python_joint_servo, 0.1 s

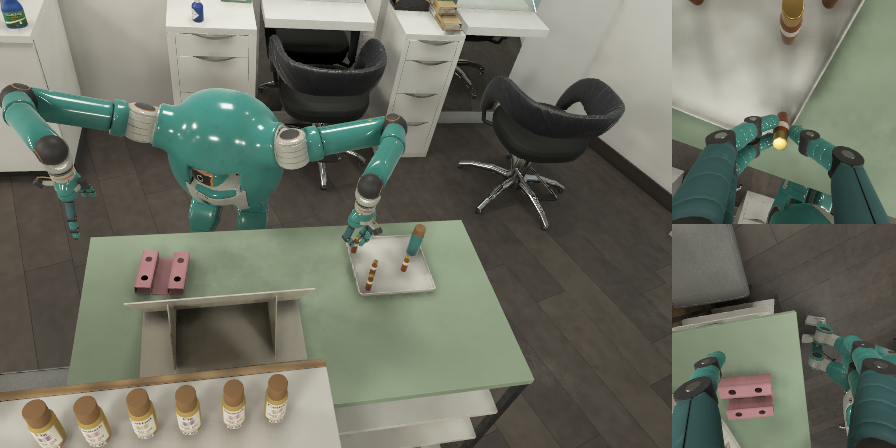R joints 140 95 -90 113 -60 97 39, 422 -292 149, -8 6 -99, -98 -17 7, 126, tips 0 -75 145, 12 74 147, -12 74 147. L joints 124 139 -92 130 -75 90 -34, 287 472 56, 0 -1 -100, 63 -78 1, 11, tips 0 13 145, 12 -13 147, -12 -16 147. Torso joints 355. Base. Camera 1370 344 1265, -69 4 -73, -9 99 13
right.servo_j([2.450, 1.664, -1.578, 1.977, -1.052, 1.699, 0.678])
right.gripper.move(0.126)
right.move_thumb(0.000, -0.075, 0.145)
right.move_index(0.012, 0.074, 0.147)
right.move_middle(-0.012, 0.074, 0.147)
left.servo_j([2.166, 2.420, -1.607, 2.265, -1.316, 1.570, -0.594])
left.gripper.move(0.011)
left.move_thumb(0.000, 0.013, 0.145)
left.move_index(0.012, -0.013, 0.147)
left.move_middle(-0.012, -0.016, 0.147)
torso.move(0.355)
base.move(0.000, 0.000, 0.000)

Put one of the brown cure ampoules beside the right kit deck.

right.move_index(0.012, 0.073, 0.147)
right.move_middle(-0.012, 0.073, 0.147)
left.servo_j([2.166, 2.419, -1.606, 2.265, -1.315, 1.571, -0.594])
left.gripper.move(0.000)
left.move_index(0.012, -0.009, 0.147)
left.move_middle(-0.012, -0.012, 0.146)
